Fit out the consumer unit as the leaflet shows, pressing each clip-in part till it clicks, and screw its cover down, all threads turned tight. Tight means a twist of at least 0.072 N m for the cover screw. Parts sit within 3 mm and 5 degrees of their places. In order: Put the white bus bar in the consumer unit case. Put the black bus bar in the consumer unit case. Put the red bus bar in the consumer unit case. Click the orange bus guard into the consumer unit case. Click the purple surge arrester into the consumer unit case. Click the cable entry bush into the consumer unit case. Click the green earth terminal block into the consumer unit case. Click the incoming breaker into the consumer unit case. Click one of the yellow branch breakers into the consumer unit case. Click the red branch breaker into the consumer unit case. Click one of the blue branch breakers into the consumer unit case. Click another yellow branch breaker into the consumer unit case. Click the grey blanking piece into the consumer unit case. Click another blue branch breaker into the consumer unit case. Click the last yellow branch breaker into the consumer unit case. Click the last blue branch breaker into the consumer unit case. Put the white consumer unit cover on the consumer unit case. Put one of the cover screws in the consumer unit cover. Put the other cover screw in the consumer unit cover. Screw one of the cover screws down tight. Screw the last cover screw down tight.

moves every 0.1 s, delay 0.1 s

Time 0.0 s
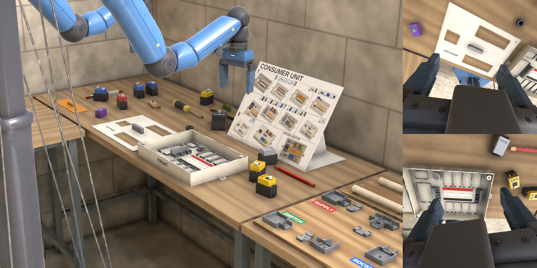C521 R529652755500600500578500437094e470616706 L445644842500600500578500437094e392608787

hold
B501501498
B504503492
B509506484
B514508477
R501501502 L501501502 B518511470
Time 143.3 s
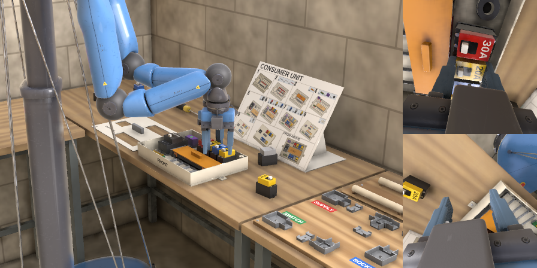C521 R513682691500600500400500508062e436646696 L510702755501600500580500560057e439642792

R501501502 L498499501
R510503512500497500500 L498489504
R520505525500494500500 L496479510500502501500
R529508537500492500500 L488480527500507501500
R536511546500490500500 L481487545500512500500
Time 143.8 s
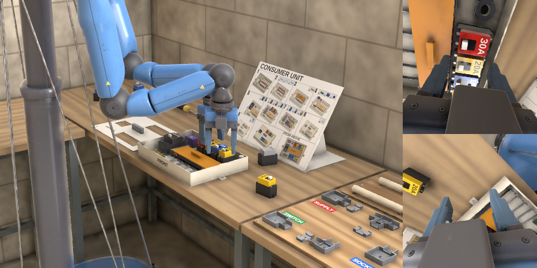C521 R519684698500600500400500502062e443645698 L509696758500600500582500557062e436643795

R539511551500488500500 L476494555500515500500
R539511552500488500500 L474499557500516500500
R539511551501488499500 L474501557501516500500
R540511550501488499500 L475500557501516500500
R540511550501489499500 L475500556501516501500
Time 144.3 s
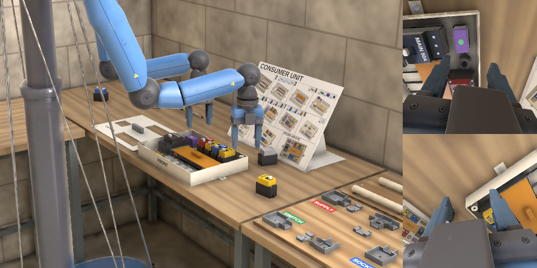C521 R540691727500600499402500480062e466637708 L495693788501600500595500532062e415646804

R538510547501490499500 L475501557501515501500
R530508537500491499500 L475501557501515500500
R520505525500494499500 L475501557501516500500
R509502512501497500500 L474501557501516500500
L474500557501516500500
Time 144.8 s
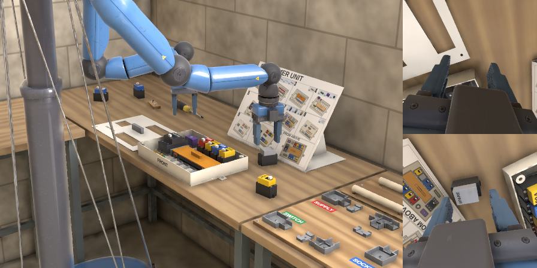C521 R556695747500600499406500465062e482624718 L481693819500600500600500502062e403645800

L474500556501516501500
L474501556501515501500
R501500500 L475501557501515500500
L476501558501516500500
L475500559501516501500
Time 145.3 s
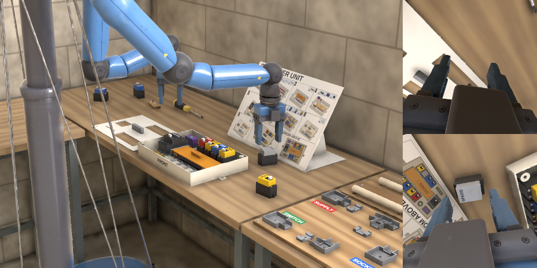C521 R556695747500600500406500465062e482624718 L467693850501600499596499473062e410646798

L474500558501516501500
L475500557501516501500
L475501557501515501500
L475500557501515500500
L475500558501516500500
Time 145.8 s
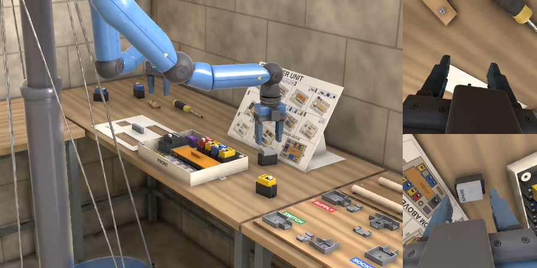C521 R556695747500600500406500465062e482624718 L453693882501600500584499445062e420646813

L474500558501516501500
L474500558501516501500
L475500558500516500500
L475500558500515500500
L475499556501515501500
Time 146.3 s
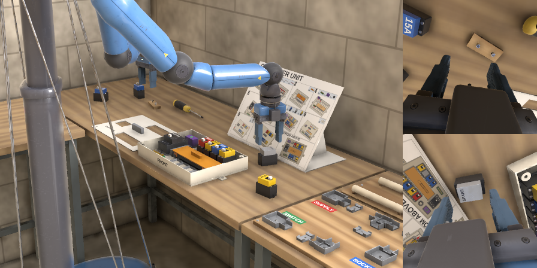C521 R556695747500600500406500465062e482624718 L439693913501600499564499423062e422639839

L477499552501514501500
L482499541501511500500
L488500527501508500500
L494500513
L498499504
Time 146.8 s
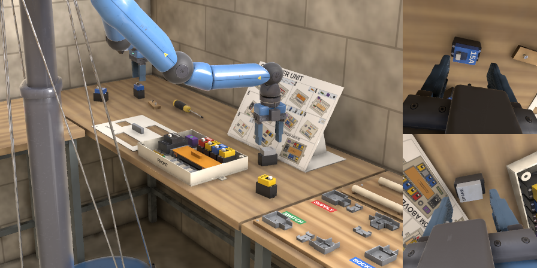C521 R556695747500600500406500465062e482624718 L429694935500600499546499411062e421630856

hold
hold
R499510500
R499520501
R500520501
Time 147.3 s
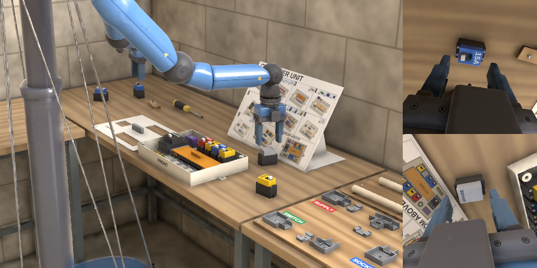C521 R556699747500600500406500465062e483623719 L429693935500600500546500411062e421630856

R501515500500500499500
R500509499
R499503500
hold
hold
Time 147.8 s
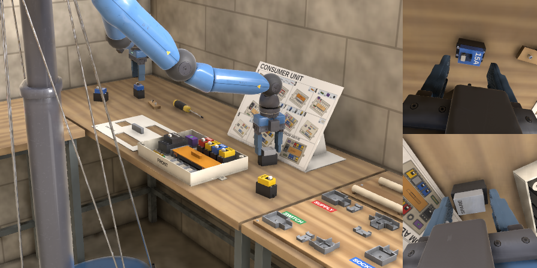C521 R556704747500600500406500465062e484622719 L429693935500600500546500411062e421630856

R500499500500500500460
R500500500500500500460
R500500500500500500460
hold
R500499500500500500460
R500499500500500500490
